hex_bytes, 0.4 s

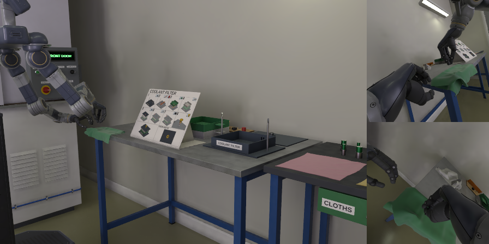R -539 348 2083, 0 100 0, 62 0 79, 0, tips 13 44 122, 23 51 126, 2 51 126, -12 50 122, -27 53 109. L -638 394 2190, 68 61 -41, -71 69 -16, 23, tips 15 -30 123, 21 -67 125, 4 -68 125, -13 -70 122, -28 -71 109. Base. Camera 1270, 0 17 99, 100 1 0

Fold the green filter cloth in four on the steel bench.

800800800800800800FFF8008008007F87F480280C7FB7F58008008008008008008108587FD80997E4E8B3680080080080080080080D7FA806800800800800800800800800800
